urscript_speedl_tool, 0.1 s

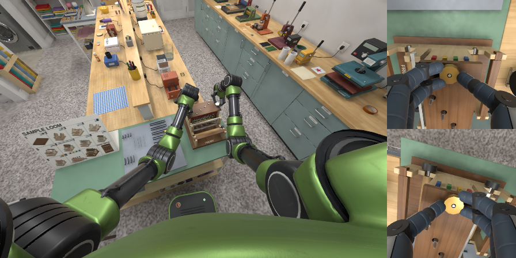R 163 678 622, 0 100 0, 62 0 -78, 17, tips 0 -16 144, 12 18 146, -12 17 146. L -36 678 557, 0 100 0, -25 0 97, 15, tips 0 16 142, 12 -19 146, -12 -14 145. Base. Camera 899, 0 85 52, 100 0 0

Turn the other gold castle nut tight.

speedl(in_tool([0.000, 0.000, 0.000, 0.00, 0.00, 0.00]), a=5) # right
rq_move(214) # right
set_thumb([0.000, -0.013, 0.001]) # right
set_index([0.000, 0.014, 0.002]) # right
set_middle([0.000, 0.015, 0.002]) # right
speedl(in_tool([0.000, 0.000, 0.000, 0.00, 0.00, 0.00]), a=5) # left
rq_move(253) # left
set_thumb([0.000, 0.000, 0.000]) # left
set_index([0.000, 0.000, 0.000]) # left
set_middle([0.000, 0.000, 0.000]) # left
set_base([0.000, 0.000, 0.00])
